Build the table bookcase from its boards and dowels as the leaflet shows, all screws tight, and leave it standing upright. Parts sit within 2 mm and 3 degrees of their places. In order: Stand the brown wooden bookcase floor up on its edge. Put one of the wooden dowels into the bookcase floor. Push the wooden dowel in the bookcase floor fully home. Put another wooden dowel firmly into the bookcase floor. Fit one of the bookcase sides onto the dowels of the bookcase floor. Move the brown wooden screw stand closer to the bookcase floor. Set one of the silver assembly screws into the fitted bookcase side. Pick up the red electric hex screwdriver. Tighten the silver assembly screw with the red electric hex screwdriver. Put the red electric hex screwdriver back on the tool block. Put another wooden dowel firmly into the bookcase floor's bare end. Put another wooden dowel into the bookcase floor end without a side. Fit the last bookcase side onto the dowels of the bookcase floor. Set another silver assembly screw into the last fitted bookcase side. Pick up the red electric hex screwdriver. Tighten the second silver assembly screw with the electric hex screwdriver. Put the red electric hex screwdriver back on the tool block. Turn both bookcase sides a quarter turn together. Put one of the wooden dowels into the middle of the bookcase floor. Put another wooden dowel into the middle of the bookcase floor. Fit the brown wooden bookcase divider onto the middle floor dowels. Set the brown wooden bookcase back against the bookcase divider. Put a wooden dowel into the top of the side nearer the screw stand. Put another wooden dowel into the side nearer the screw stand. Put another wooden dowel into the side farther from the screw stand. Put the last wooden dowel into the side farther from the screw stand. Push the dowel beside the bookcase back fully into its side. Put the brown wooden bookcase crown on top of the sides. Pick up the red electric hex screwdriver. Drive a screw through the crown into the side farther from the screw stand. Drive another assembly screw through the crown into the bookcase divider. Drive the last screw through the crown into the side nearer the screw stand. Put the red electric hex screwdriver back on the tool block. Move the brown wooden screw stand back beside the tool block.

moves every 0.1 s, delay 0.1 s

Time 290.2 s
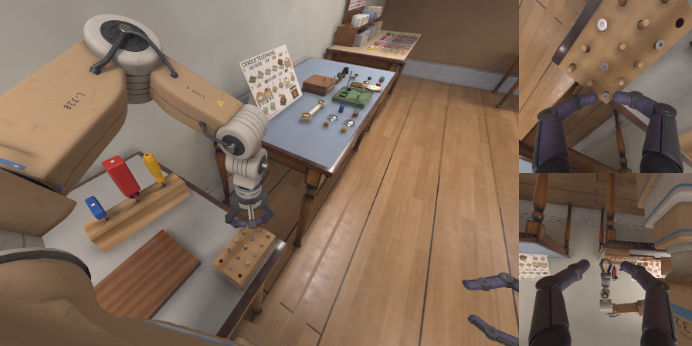C545 R599608276425553539453500412046t500468645i500531646e635547195 L494626327500600500401500483019t500518630i500482631e450524333 E528544

L498499500
hold
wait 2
Lt500494500i500505500
hold
Lt500494500i500505500
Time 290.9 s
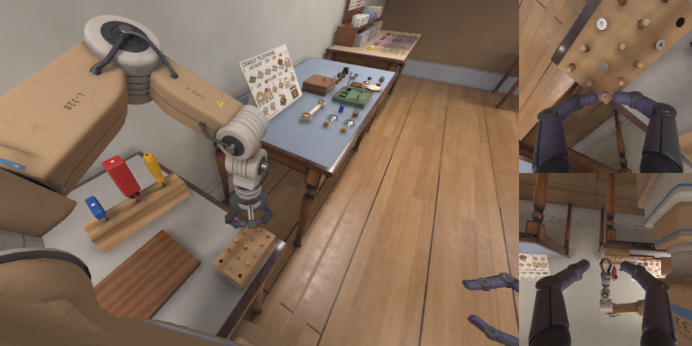C545 R599608276425553539453500412046t500468645i500531646e635547195 L494626327500600500401500483015t500515630i500484631e450524334 E528544

Lt500496500i500505500
Li500505500
Lt500497500i500505500
Lt500501499i500502499
Lt500499498i500504497
